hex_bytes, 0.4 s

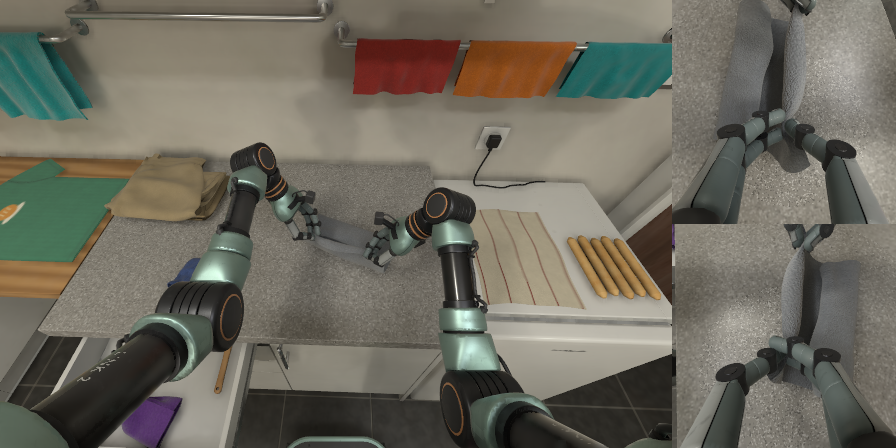R 86 606 411, -53 84 14, 18 -6 98, 0, tips 0 -5 145, 12 -8 142, -12 7 147. L -61 603 473, 46 88 -9, -31 7 -95, 0, tips 0 9 146, 12 -7 148, -12 -7 146. Base. Head 0 50. Camera 838, 0 77 64, 100 0 0

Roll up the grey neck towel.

7DF84882180A801807FFF8008008008008008008008008007E27BA82B7E680D7F2FFF800800800800800800800800800B32701788800800
